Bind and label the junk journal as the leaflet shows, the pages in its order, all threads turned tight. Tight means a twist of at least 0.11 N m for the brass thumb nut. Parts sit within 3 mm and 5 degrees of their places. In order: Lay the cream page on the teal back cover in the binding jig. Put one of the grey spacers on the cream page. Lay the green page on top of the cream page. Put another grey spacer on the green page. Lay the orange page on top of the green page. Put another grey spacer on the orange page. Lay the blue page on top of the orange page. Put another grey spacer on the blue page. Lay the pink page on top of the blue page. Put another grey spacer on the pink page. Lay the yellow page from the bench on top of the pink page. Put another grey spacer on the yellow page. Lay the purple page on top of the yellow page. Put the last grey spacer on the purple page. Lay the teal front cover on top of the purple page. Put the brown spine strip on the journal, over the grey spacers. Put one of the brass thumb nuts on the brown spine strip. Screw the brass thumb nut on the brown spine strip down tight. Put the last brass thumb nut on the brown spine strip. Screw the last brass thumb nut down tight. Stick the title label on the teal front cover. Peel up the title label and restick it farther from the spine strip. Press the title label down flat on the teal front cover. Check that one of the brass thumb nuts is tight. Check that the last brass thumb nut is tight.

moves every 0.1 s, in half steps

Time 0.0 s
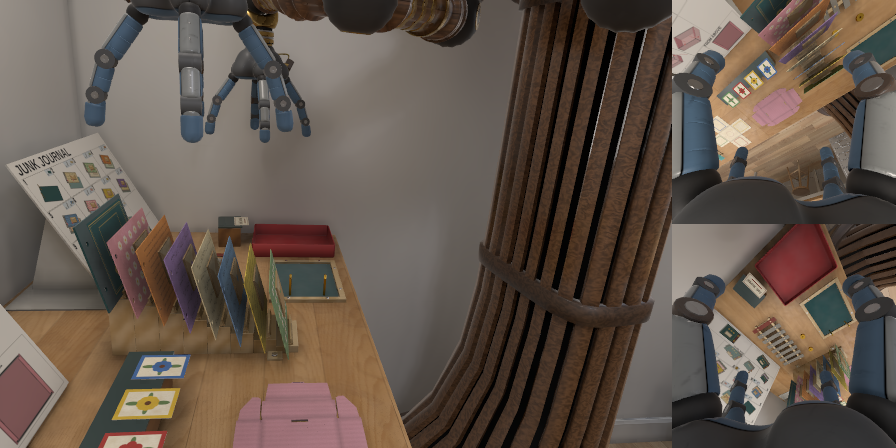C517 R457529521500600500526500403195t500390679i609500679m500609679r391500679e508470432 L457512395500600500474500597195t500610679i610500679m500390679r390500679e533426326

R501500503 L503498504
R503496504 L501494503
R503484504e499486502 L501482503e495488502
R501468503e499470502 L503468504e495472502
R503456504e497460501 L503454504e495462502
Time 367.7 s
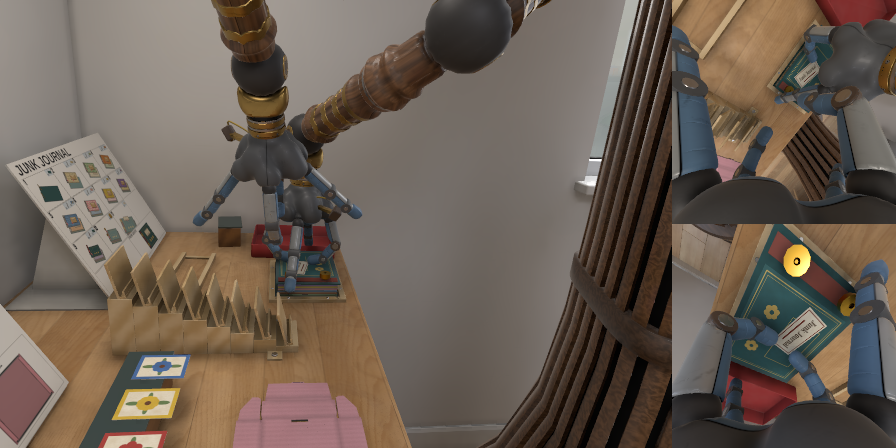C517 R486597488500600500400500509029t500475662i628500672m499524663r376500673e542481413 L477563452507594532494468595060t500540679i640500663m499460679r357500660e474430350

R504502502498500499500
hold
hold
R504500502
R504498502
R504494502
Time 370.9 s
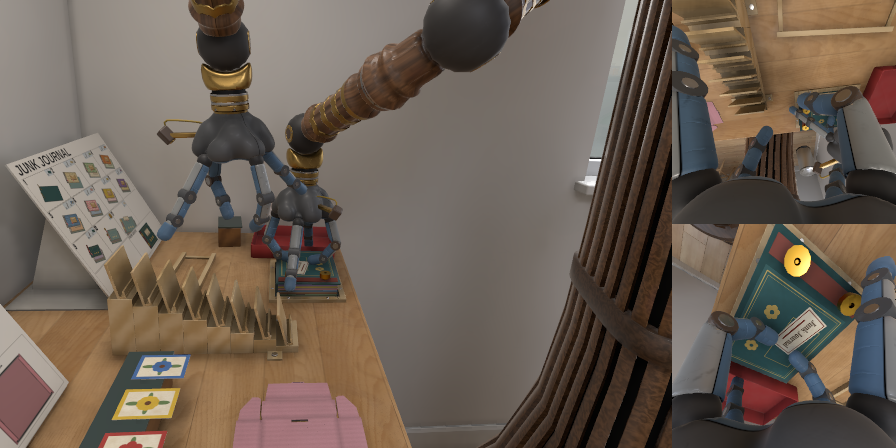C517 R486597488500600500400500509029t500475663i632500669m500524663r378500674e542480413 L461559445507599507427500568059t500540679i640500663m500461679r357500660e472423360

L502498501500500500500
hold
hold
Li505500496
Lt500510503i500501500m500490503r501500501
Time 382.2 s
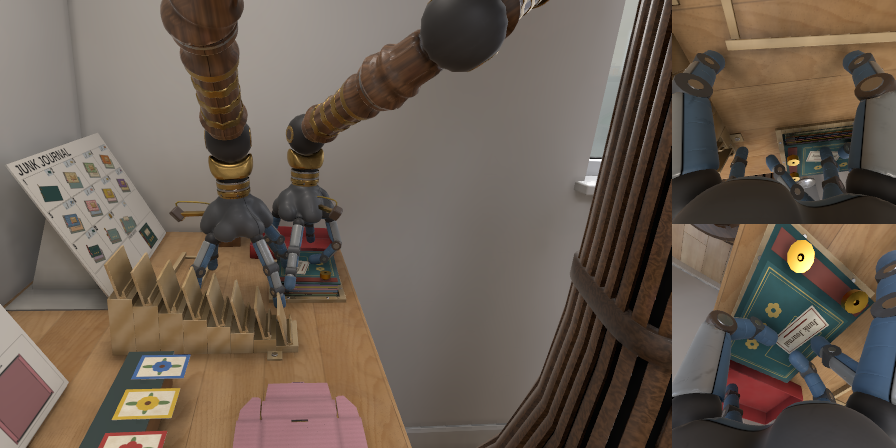C517 R486598489500600500400500510029t500475662i637500664m500524662r364500666e541480414 L459597460507599508427500568195t500610679i610500679m500390679r390500679e473462375

Ri492500505r508500506 Lr502500500
Ri492500505r508500505
Ri492500505r507500504
Ri492500505
Ri492500505r506500503
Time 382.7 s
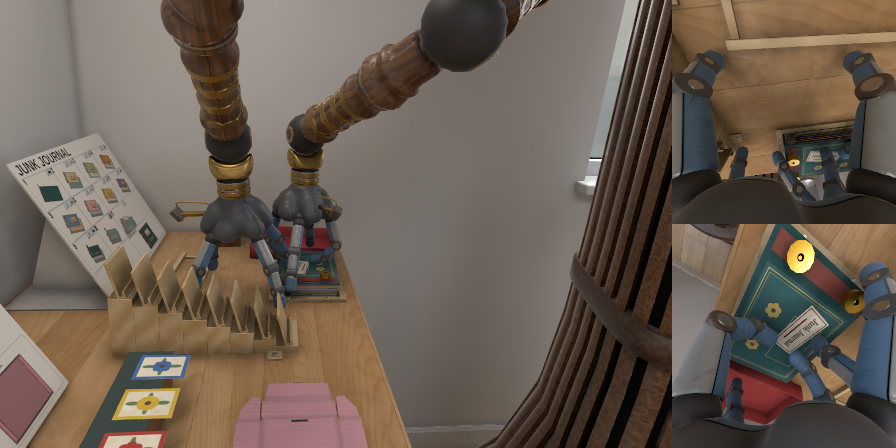C517 R486598489500600500400500510029t500475662i625500672m501524662r374500672e541480414 L459597460507599508427500568195t500610679i610500679m500390679r390500678e473462375

Ri491500504r506500503
Ri491500504r506500503
Rr505500502
Ri494500503r505500502
Lr501500501
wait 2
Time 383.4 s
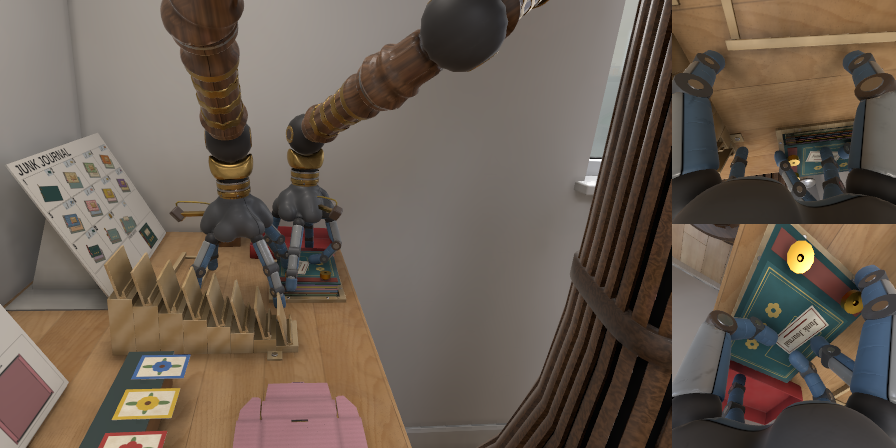C517 R486597489500600500400500509029t500475662i622500674m500524662r384500677e541480414 L459597460507599508427500569195t500610679i610500679m500390679r390500679e473462375

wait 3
Lr502499501
hold
hold
R504504502 L505500503r502500501
R504502502 L509500504
R504500502 L511502505
R504498502 L511502505
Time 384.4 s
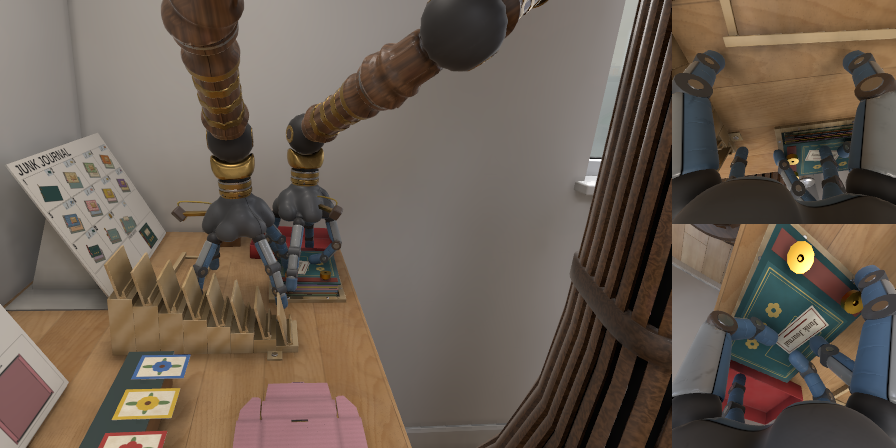C517 R486597489500600500400500510029t500475662i621500674m500524662r384500677e541480414 L460596460508599509427500568195t500610679i610500679m500390679r393501680e473462375

R502498501 Lr499499500
Lr498499499
Lr497499499
Lr497498499
Lr496498499
R502498501 L505502503
R504496502 Lr496498498
hold
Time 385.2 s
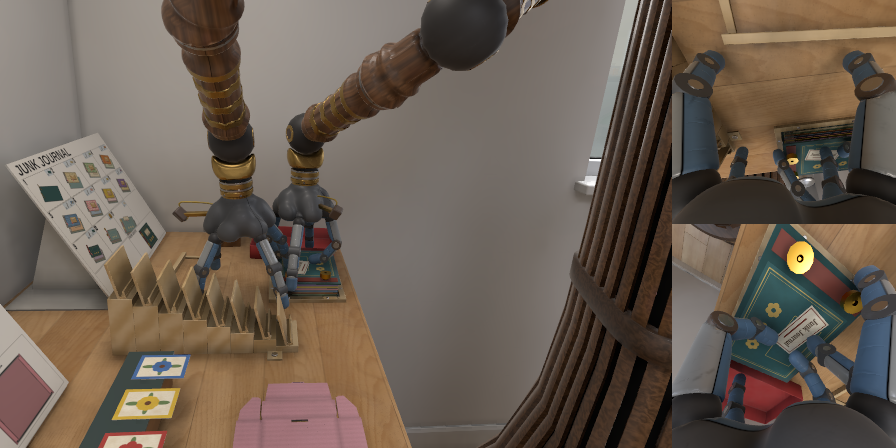C517 R486597489500600500400500510029t500475663i621500674m500524662r384500677e541480413 L461597461508599509427500568195t500610679i610500679m500390679r390500679e473462375

hold
Lr498499499
hold
Lr499499500
R502496501
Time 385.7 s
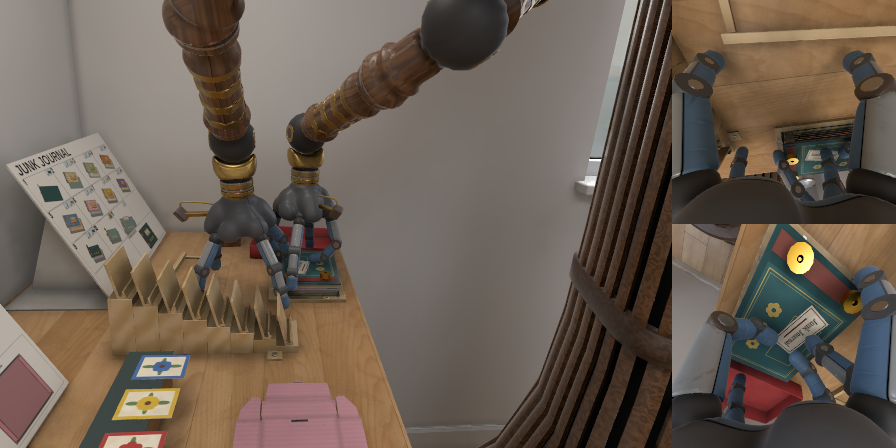C517 R486597489500600500400500510029t500475663i621500674m500524662r384500677e541480413 L461597461507599508427500568195t500610679i610500679m500390679r389500678e473462375

R502494501
Lr500499500
Rt500511493m500484491 Lr501500500
Rt500504499m500494499 Lr501500500
R503500504t500504501m500496501
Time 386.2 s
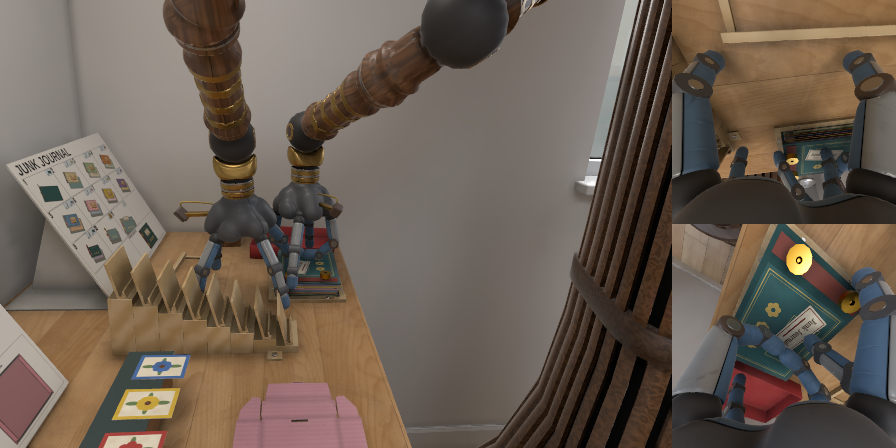C517 R486596489500600500400500509000t500488654i619500675m500505651r384500677e541479413 L461597461507599508427500568195t500610679i610500679m500390679r389500678e473462375

Rt500505500m500496500
R503500504t500506499m500494498 Lr502500501
Rt500507497m500493496
R502498501500500500500m500491495 L502498501500500500500
Rt500504498i492500504m500495498r508500503
Rt500501500i491500504m500499501r509500504 Lr502499501
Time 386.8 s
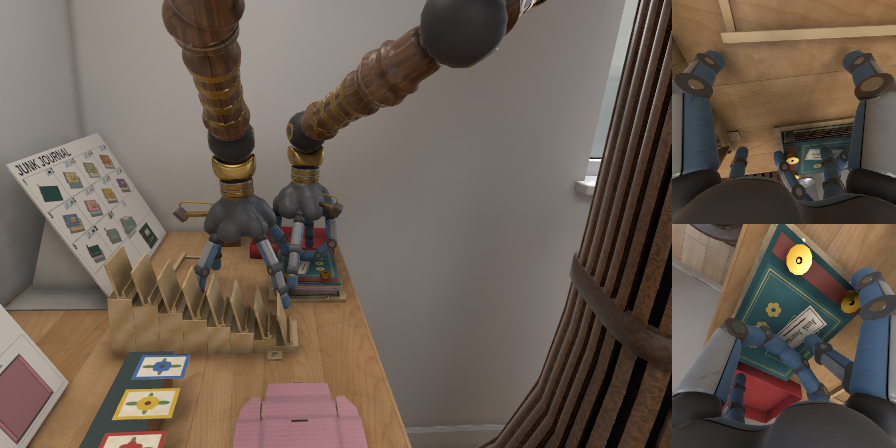C517 R486596489500600499400500509000t500490658i619500675m500505655r384500677e541479413 L461597461508599509427500568195t500610679i610500679m500390679r389500678e473462375

Rt500497503m500505505r509500503
R503500504t500497503i496501502m500506505r497500499
Rt500499502i504501498m500504504r488500495 Lr503499501
Rt500505497i508500496m500494496r483500492
Rt500511492i506500497m500485488r489500495
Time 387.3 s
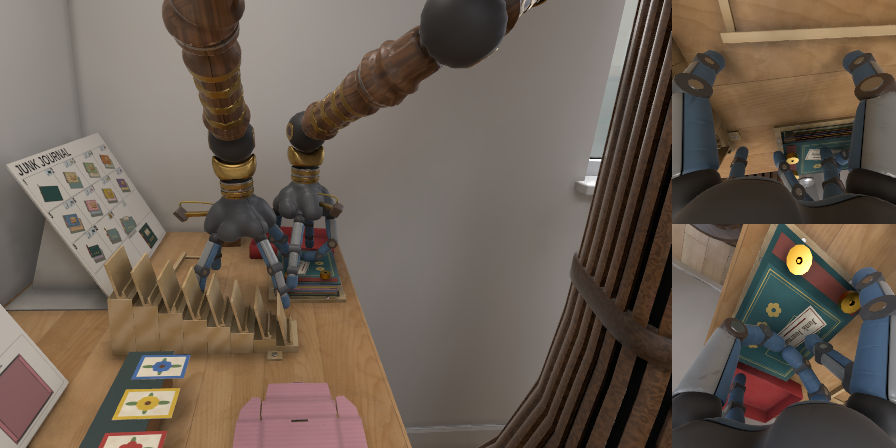C517 R487596489500600499400500509000t500489661i621500674m500509660r381500676e541479413 L461597461508599509427500568195t500610679i610500679m500390679r390500679e473462375

Rt500511491i500500501m500484486r498500499
Rt500508494i497500502m500488490
Rt500499498i504500498m500498496r496500498 L498498499r502500501
R502496501t500486502i510500494m500516502r484500490 L495498496
R502486501t500480503i523500484m500527505r484500490 L494496495
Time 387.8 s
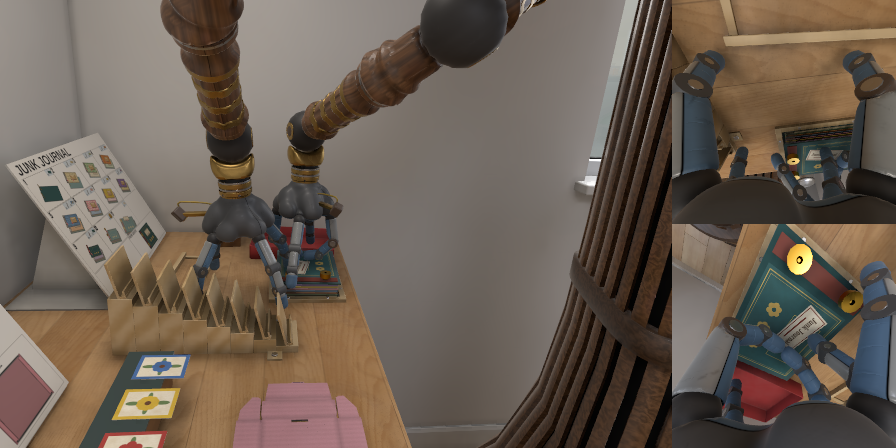C517 R486596489500600500400500509001t500488658i627500672m500508656r372500671e541479413 L460596460508599509427500568195t500610679i610500679m500390679r390500679e473462374

R504472502t500479505i516500489r484500489 L492488494500500500500
R511458505499498502500i513500490m500515504r488500491 L490472493504500497500
R521452512499492502500 L493452492504500495500r499500500
R547462527500482504500t500499500e517508493 L495430491504500495500
R570476543499472506500e527532495 L501418494504502497500
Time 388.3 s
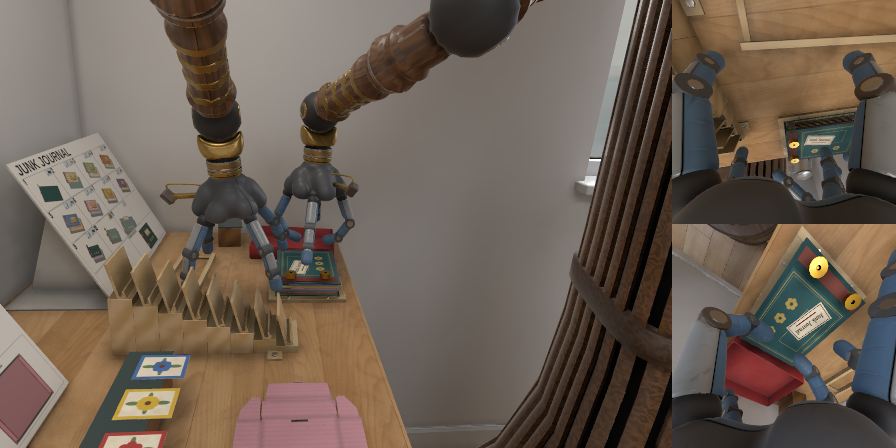C517 R493585493498600499400498499046t500467663i646500658m500533662r355500659e543476410 L458584457510599512427499568195t500610679i610500679m500390679r390500679e472456368

R584484552499468506500m500500501r498500498e528544502 L513424502502514501500
R584486552499468506500t500501500m500499500e525546508 L525442508498526504500
R580488550499470506500e523548511 L531466513497530505500
R575490548499472506500e522550515 L532486516497534505500
R561492539499476506500e516544517 L533494514497536505500
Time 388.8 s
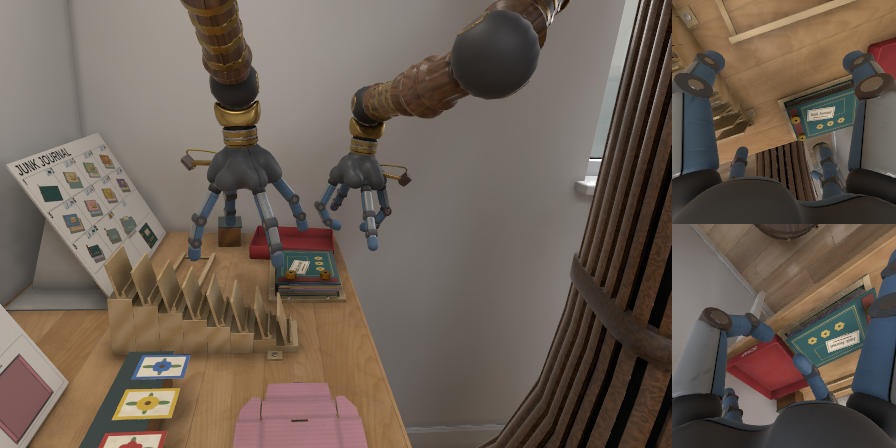C517 R514582506491600497405491470044t500468663i646500658m500532663r356500659e552488411 L464573460508599509448497585195t500610679i610500679m500390679r390500679e471445367

R549494528498482504500e510534516 L533494514498534504500
R533494518499488502500 L533494514500534504500
R519496511500494500500 L533494514499534506500
R510498507500498500500 L534494512499534506500
R505500503 L530492512499532506500
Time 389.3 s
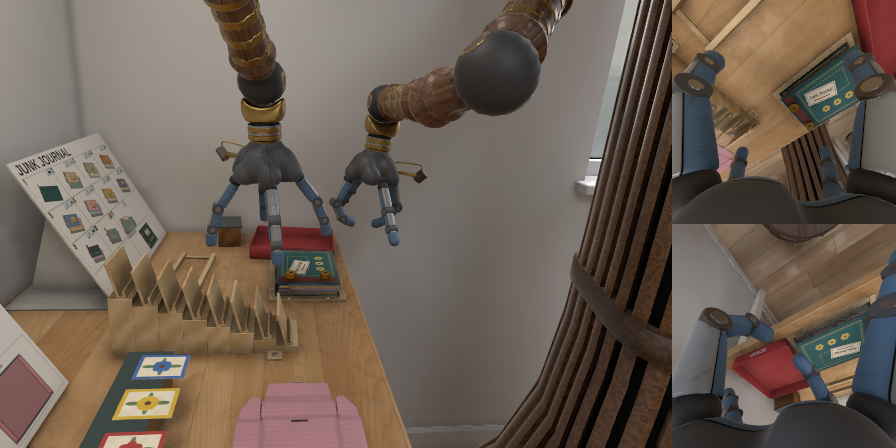C517 R520581510490599496408489463044t500468663i646500658m500532663r356500659e554494413 L472572463506600506476496597195t500610679i610500679m500390679r390500679e471442373

L526494510498526504500
L521496508498520504500
L515496505499514502500
L511496505
L505498503500502500500
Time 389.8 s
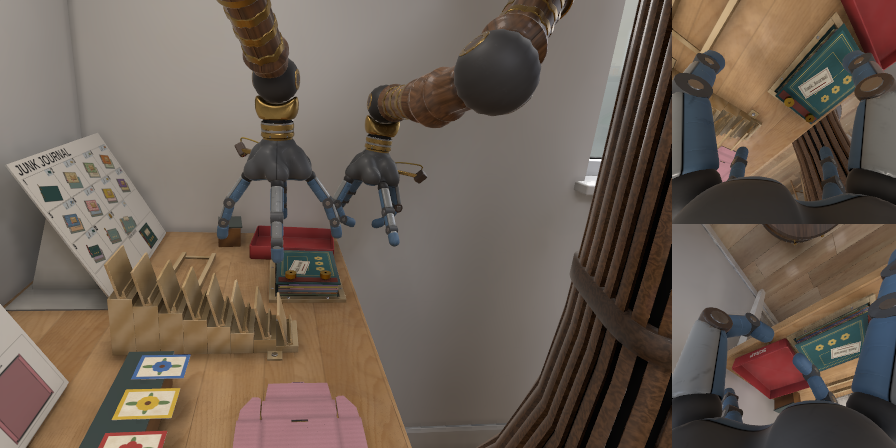C517 R520581510490599496408489463044t500468663i646500658m500532663r356500659e554494413 L477571465504600504493496600195t500610679i610500679m500390679r390500679e470441377

hold
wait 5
Lr499500499
Li507500497r493500497
Li517500492r483500492
Li524500488r476500488
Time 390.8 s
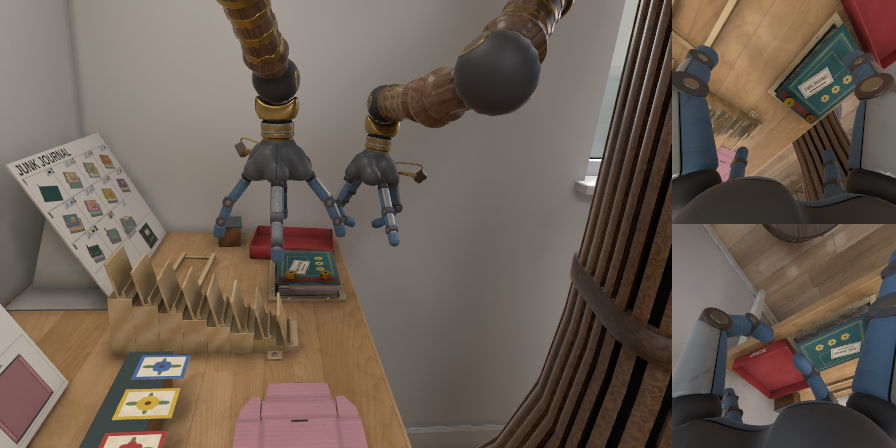C517 R520581510490599496408489463044t500468663i646500658m500532663r356500659e554494413 L476571464504600504493496600195t500610679i617500676m500390679r383500676e470441377

Li525500485r480500488
Li520500486r482500487
Lr486500489
Li506500495
hold
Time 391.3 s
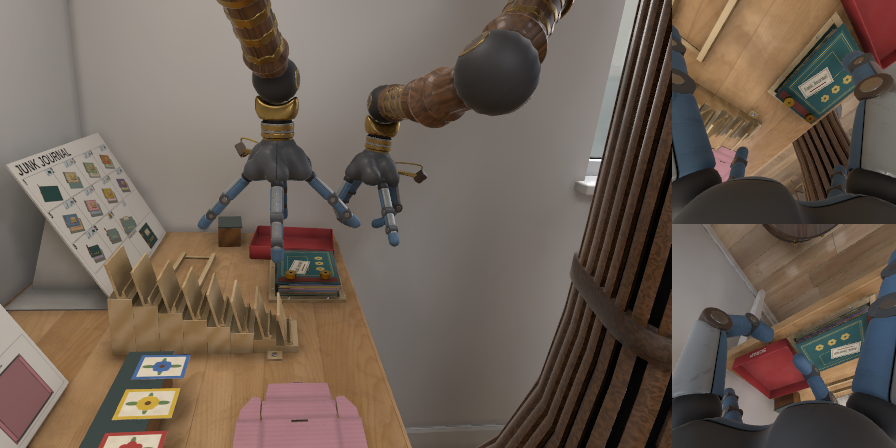C517 R520581510490599496408489463044t500468663i646500658m500532663r356500659e554494413 L476571464504600504493496600195t500609679i645500658m500390679r354500657e470441377

Rt500499501m500500501
Rt500489508i494500504m500511508r503500502
Rt500469516i483500512m500536518r515500510
Rt500445517i473500517m500555517r524500515
Rt500439508i472500516m500563507r526500513
Rt500458500i480500510m500544499
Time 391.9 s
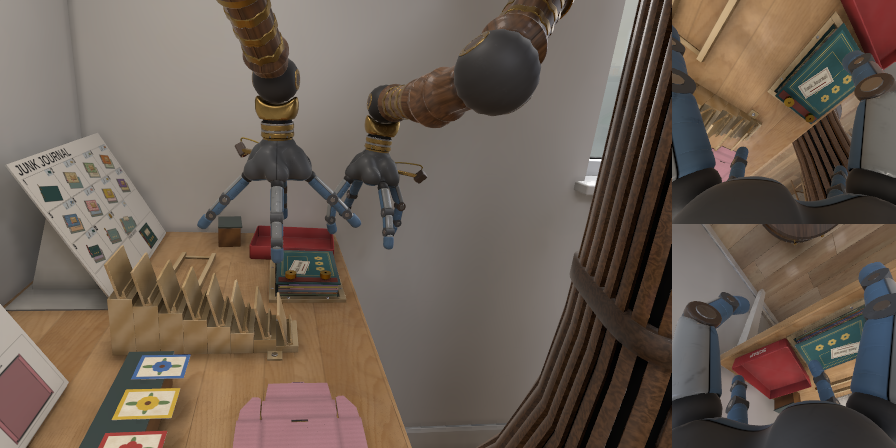C517 R520581510490599496408489463153t500413683i621500674m500586683r382500678e554494413 L476571464504600504493496600195t500609679i645500658m500390679r354500657e470441377

Rt500477496m500524496
Rr501500499
hold
Ri499500500
Lt500497500m500503500
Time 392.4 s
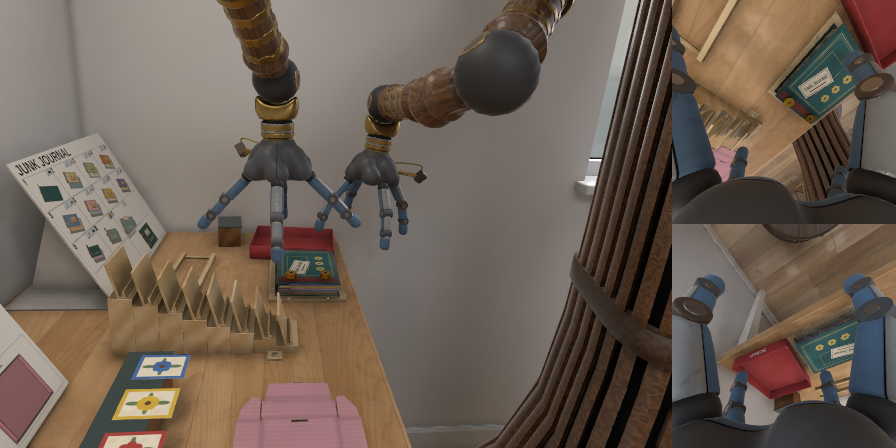C517 R520581510490599496408489463195t500390679i610500679m500609679r390500679e554494413 L476571464504600504493496600195t500609679i645500658m500391679r354500657e470441377

L504500502t500491500m500509500
L505500504t500488500m500511500
L505502504t500490500m500510500
L506502505499500502500t500493499m500510499
L508504506t500495499m500510499
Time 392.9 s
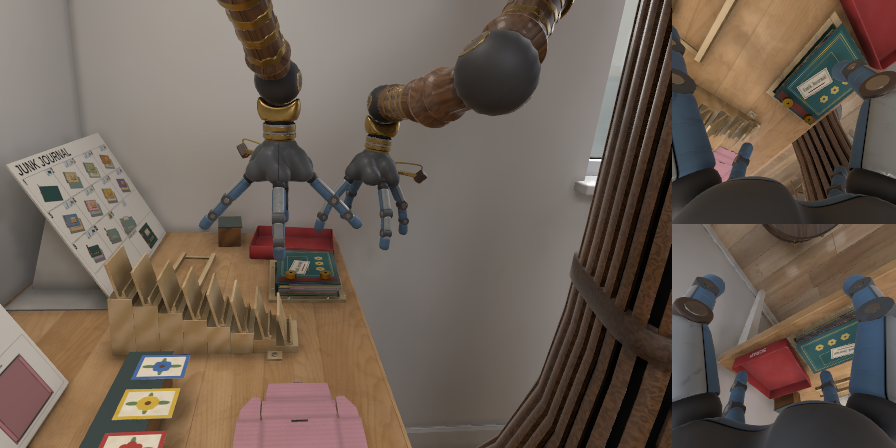C517 R520581510490599496408489463195t500390679i610500679m500609679r390500679e554494413 L477572465504600504493496600167t500594679i645500658m500407679r354500657e470441378

L507506508t500495500m500510500
L508508511t500493500m500512500
L512508512499500502500t500492500m500512500
L514510513t500492500m500512500
L515512514499500502500t500492500m500512500
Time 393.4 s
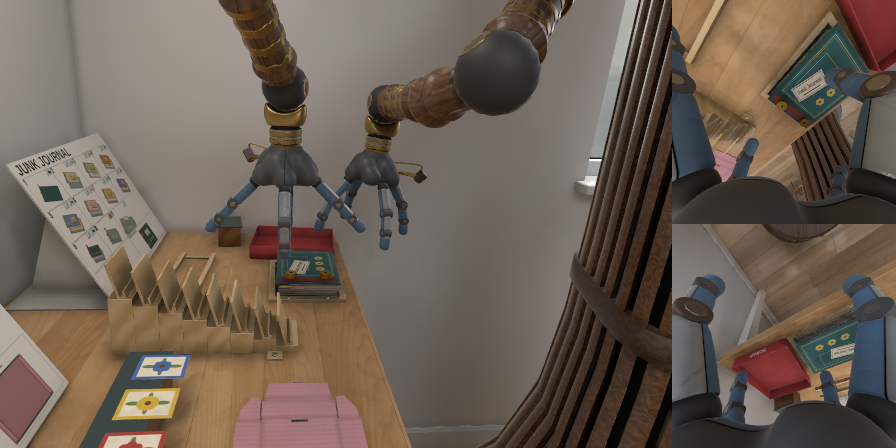C517 R520581510490599496408489463195t500390679i610500679m500609679r390500679e554494413 L480575468503600503493497600139t500583679i645500658m500425679r354500657e471443381

L514512516499500502500t500493500m500512500
L514512516499500502500t500492500m500512500
L516514517496500503500t500492500m500512500
L516514517t500492500m500512500
L516514517t500490500m500512500
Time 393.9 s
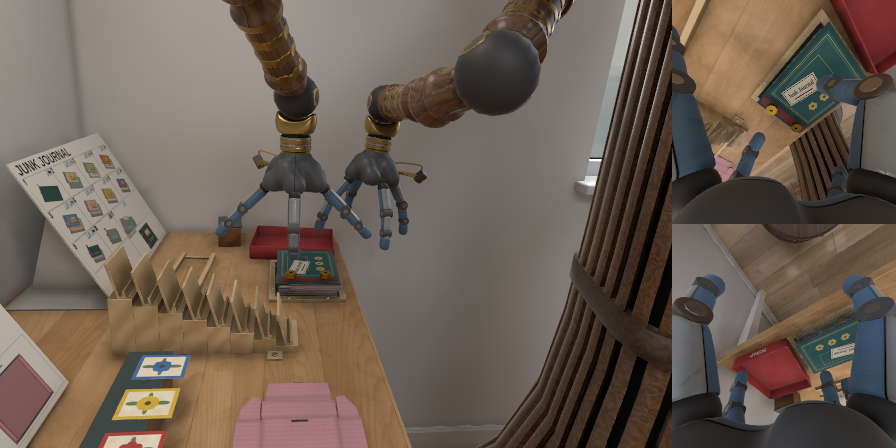C517 R520581510490599496408489463195t500390679i610500679m500609679r390500679e554494413 L483579473502600502493499600108t500571679i645500658m500443679r354500657e471446388

L516514517499500502500t500488500m500512500
L514514516t500488500m500512496
L513514515499500502500t500488500m500512491
L510516512499500502500t500488500m500510490
L509516509t500488499m500508491
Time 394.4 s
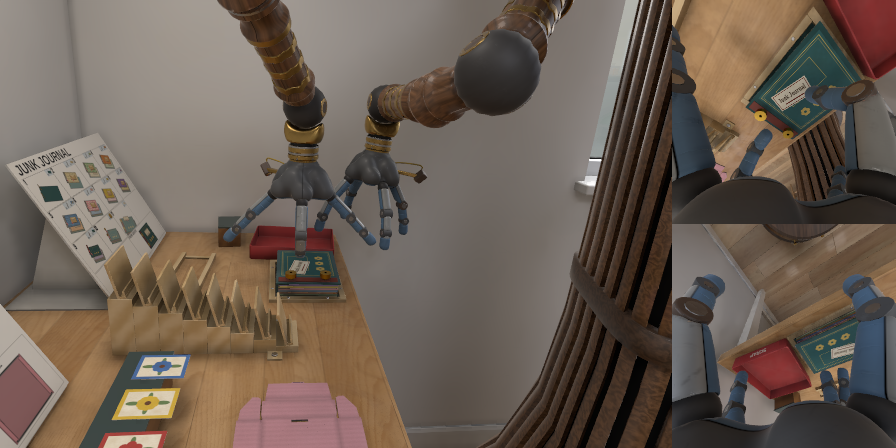C517 R520581510490599496408489463195t500390679i610500679m500609679r390500679e554494413 L486583476500600501493499600073t500553679i645500658m500460671r354500657e472450394

L510514507t500488494m500505493
L508514506499500502500t500489490m500505495
L505514504t500490488m500503497
L503514504t500492493m500502498r501500501
L504512502t500496501i497500503m500507496r503500503
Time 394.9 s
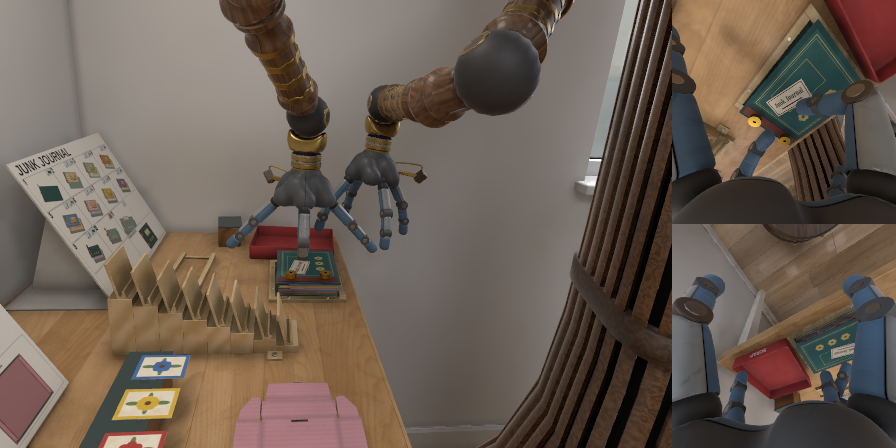C517 R520581510490599496408489463195t500390679i610500679m500609679r390500679e554494413 L487587478500600500493500600049t500535666i645500658m500467663r354500657e473453397

L504512502t500501500i501500499m500501500r501500500
L504512502t500499496i501500499m500499501
L503510499t500499497i500500499m500501499r499500499
L503508499t500495497i497500502m500507496r501500500
R501500498 L502510501t500499499i504500496m500499500r497500497
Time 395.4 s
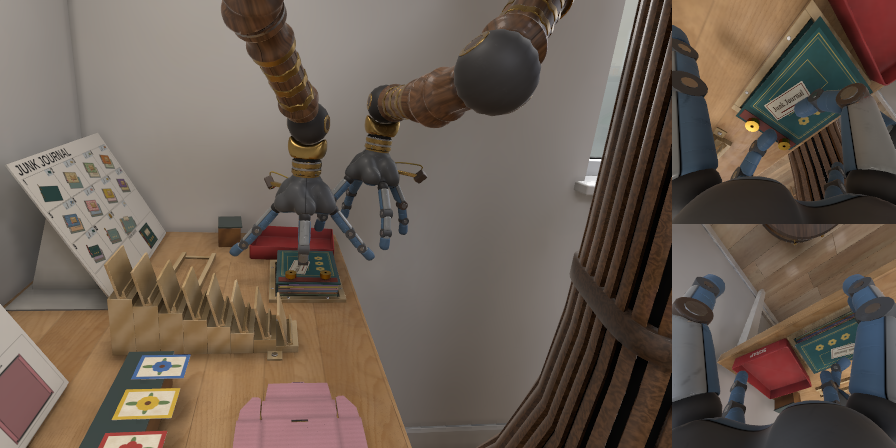C517 R520581510490599496408489463195t500390679i610500679m500609679r390500679e554494413 L487591478500600500493500600039t500531664i639500664m500472660r360500663e474456397

R500508491 L502510501i505500496m500496502r495500496
R501518480 L503508499i509500492r491500492
R500530464e521492484 L503506499i505500496
R499540457e527494482 L503506499r496500496
R499542466e520500490 L502504501
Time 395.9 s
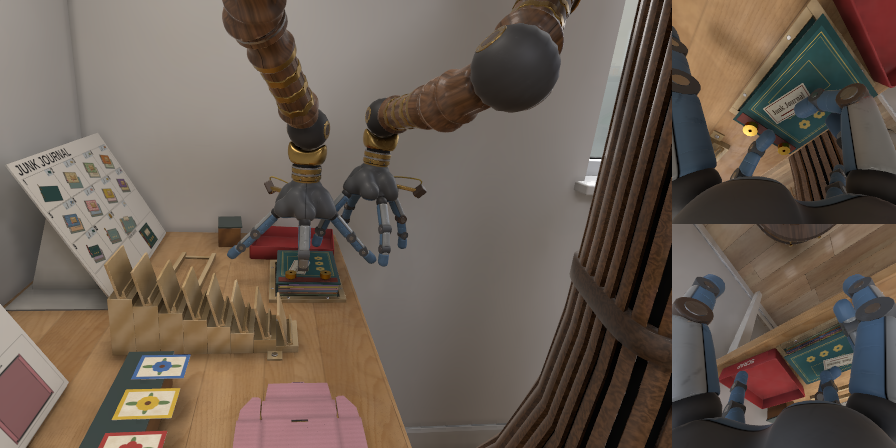C517 R520589502490599496408489463195t500390679i610500679m500609679r390500679e558492410 L487593478500600500493500600046t500532663i645500658m500467663r356500659e474458398

R501538480e512506499
R502528492 L502500501r496500497
R503518499 L502502501i502500498r497500497
hold
R502500501
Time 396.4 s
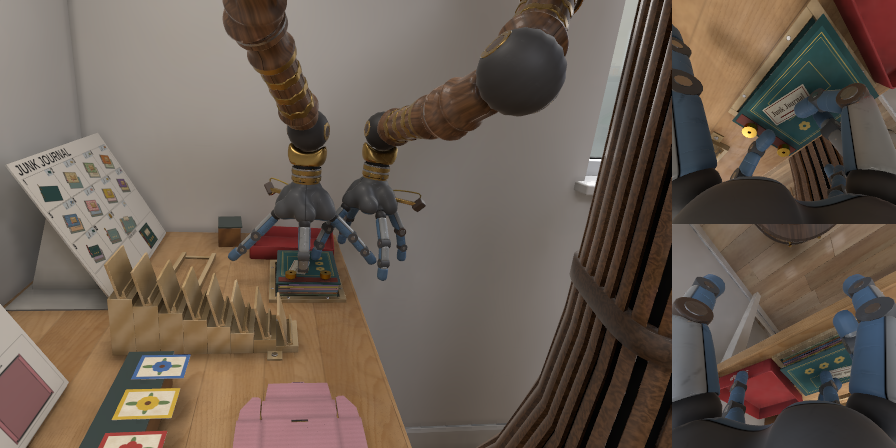C517 R519595500490599496408489463195t500390679i610500679m500609679r390500679e560493409 L487594478500600500493500600046t500533663i644500659m500467663r354500658e474458398

hold
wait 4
R502504501 L502506501
R502508501 L501512503
R503510499 L501514503
R503510499 L502512501
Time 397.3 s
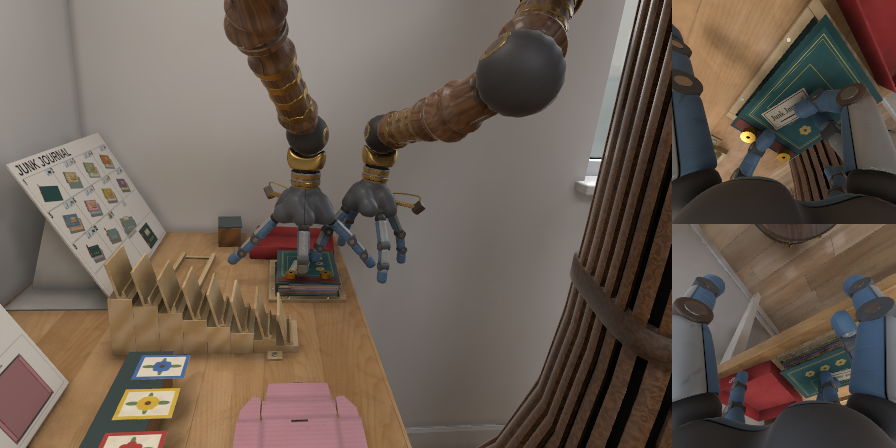C517 R519596500490599496408489463195t500390679i610500679m500610679r390500679e560494410 L487596478500600500493500600046t500533663i644500659m500467663r354500657e475460399

R503510499 L503510499
R502510501 L502506501
Rm499499501
Rm499498501
R501504498500500496500 Lt500501501
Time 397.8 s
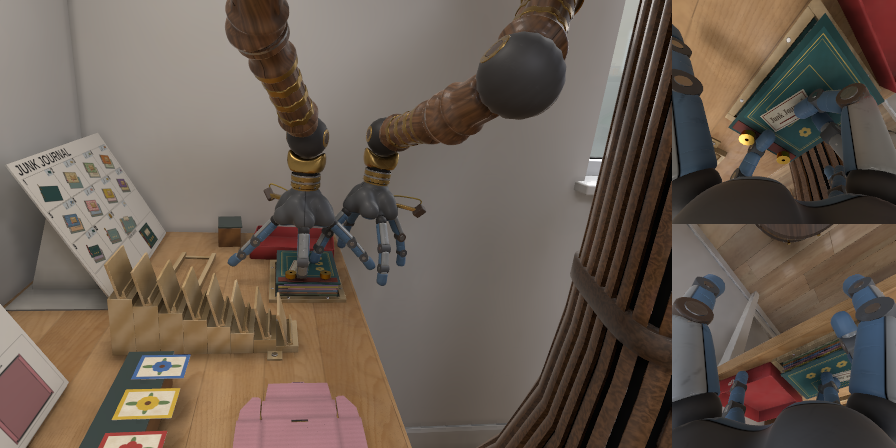C517 R519597500488599496408487463195t500390679i610500679m500612678r390500679e560494410 L487597479500600500493500600045t500532662i644500659m500467662r354500657e475461399

Rm499497501
Lt500502501m500500501
Rm499497501 Lt500500501i502500498m500502501
R502504501 Lt500497501m500504501
Rm500496502 Lm500504501
Lt500497500m500505500
Lt500495500m500500501
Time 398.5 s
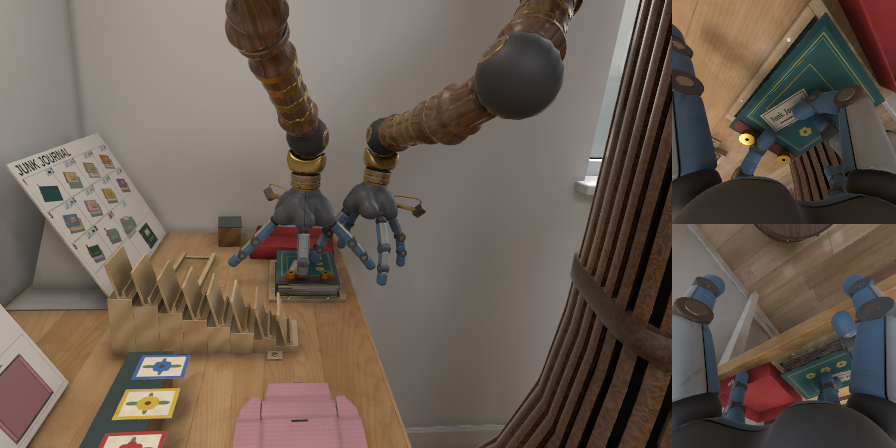C517 R519597500488599495408487463195t500390679i610500679m500611678r390500679e560494410 L487597478500600500493500600039t500529662i643500660m500471663r354500657e475461399

Lt500499500i502500498m500502499r501500501
Rm499495502 Lt500498499i499500500m500506497r506500505
Lt500497497i495500504m500510494r508500506
Li493500506r508500506
Rm500495502 Lt500497498i494500504m500509495r508500506
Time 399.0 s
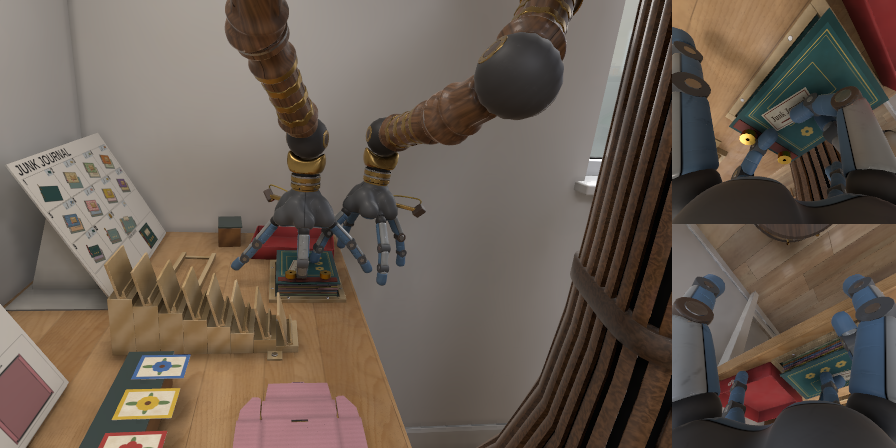C517 R519597500488599495408487463195t500390679i610500679m499611678r390500679e560494410 L487598478500600500493500600031t500524660i636500666m500473661r362500663e475461399

Li495500503m500508496r508500505
Rm501494502 Li496500503r508500505
Lt500499500i492500505m500508496r508500505
Li493500504r507500504
Li497500502r507500504
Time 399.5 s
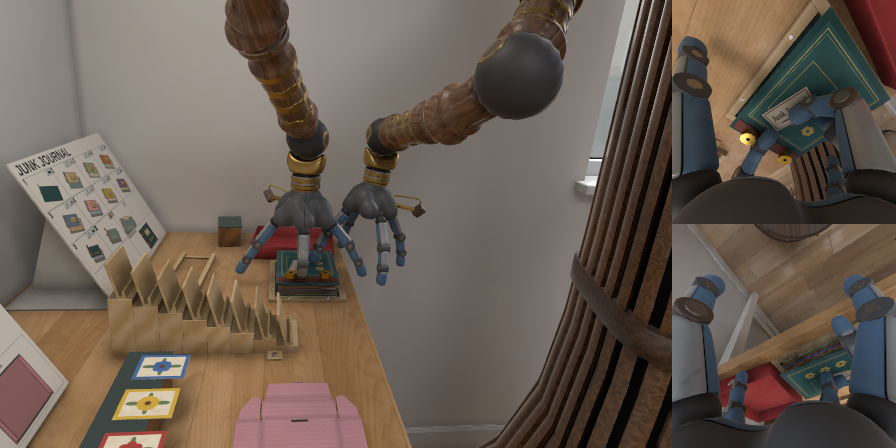C517 R519597500488599495408487463195t500390679i610500679m500610678r390500679e560494410 L487598478500600500493500600029t500522659i626500673m500474661r373500671e475461399

R503504499m501494503 Lt500499500i497500501r507500504
Li497500502m500509496r506500503
L502496505i498500501r506500503
L502494505i497500501r505500503
L501494507t500499501i499500500
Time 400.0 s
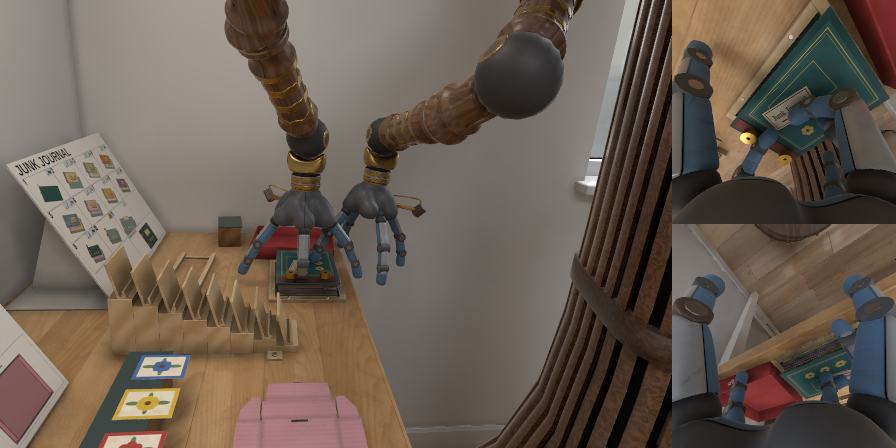C517 R519597500488599495408487463195t500390679i610500679m500610679r390500679e560494410 L487597478500600500493500600027t500521659i622500675m500475662r382500676e475461399

Rm501494502 L501494507t500499500i498500501m500509495
Lt500499500i496500502
Lt500504504i511500493m500501501r485500492
Li524500484r470500481
R502500501500500500500 L502500501t500504503
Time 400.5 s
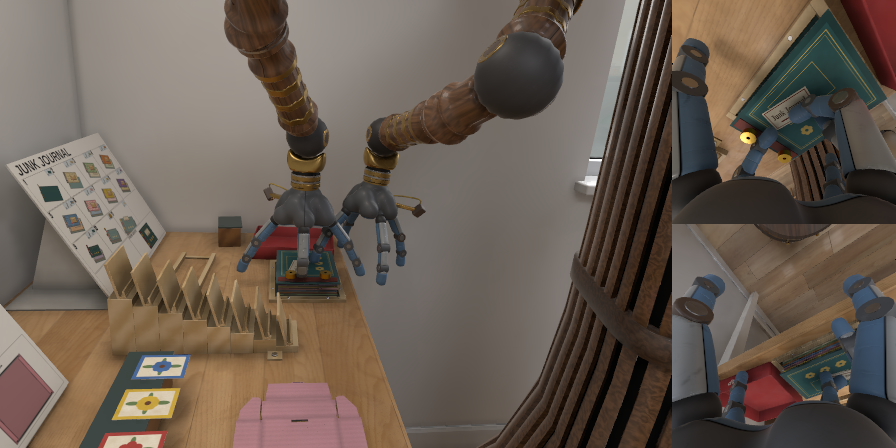C517 R519597500488599495408487463195t500390679i610500679m500610679r390500679e560494410 L487597478500600500493500600031t500523662i631500669m500473664r369500669e475460399

Rm501494502 Li515500489m500503499r486500490
Lr496500496
Lm500503499
Li502500498
Rm500497501
L503498504m500503499
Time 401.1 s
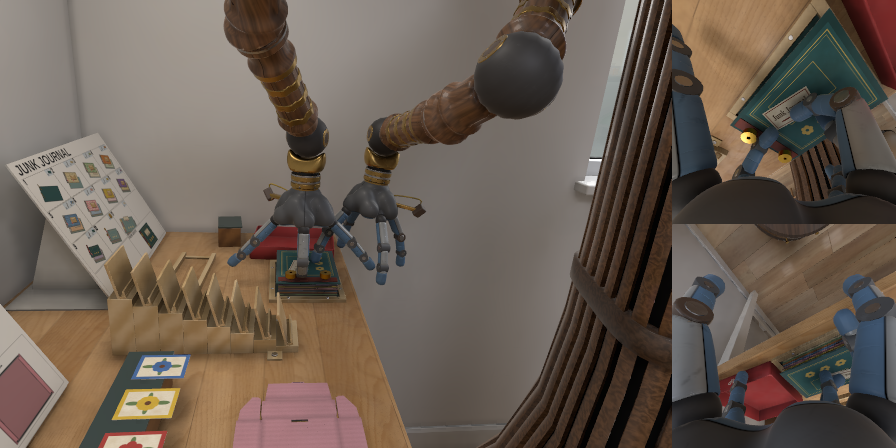C517 R519597500487599495408486463195t500390679i610500679m500608679r390500679e560494410 L487597478500600500493500600031t500525663i644500660m500474664r355500658e475460399

Li503500497
L501496503
Rm500498500 L501496503m500504498
L503496504
Lm501505497
R502500501 Lm500502499
